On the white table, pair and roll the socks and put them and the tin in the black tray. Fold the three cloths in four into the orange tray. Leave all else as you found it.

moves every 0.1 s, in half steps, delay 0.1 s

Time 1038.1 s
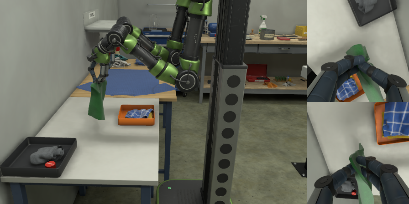C522 R441592603483599497598516491000t500493646i512505647m488506648e528586643 L440593549480598502418482554000t500509642i512504643m488497647e538588545

B458544500
B455547500
B453549499
B454549499
B455547500
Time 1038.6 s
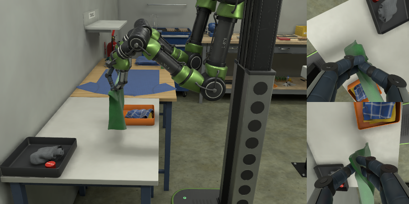C522 R464592577483599497598517491000t500493646i512505647m488506648e551586619 L464593524480598502418482554000t500509642i512504643m488497647e560588521

B458544500
B462540500
B467534500
B473527500
B481520499
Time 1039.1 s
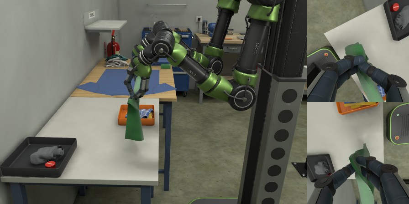C522 R485592555483599498598517491000t500493646i512505647m488506648e572586596 L484593501479598502418481554000t500509642i512504643m488497647e581588498

B489512500
hold
hold
R498500506
hold
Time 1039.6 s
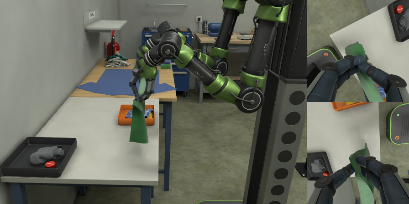C522 R488592552483599498598517491000t500493646i512505647m488506648e577586590 L488593498479598502418482554000t500509642i512504643m488497647e586588492

hold
hold
hold
hold
hold
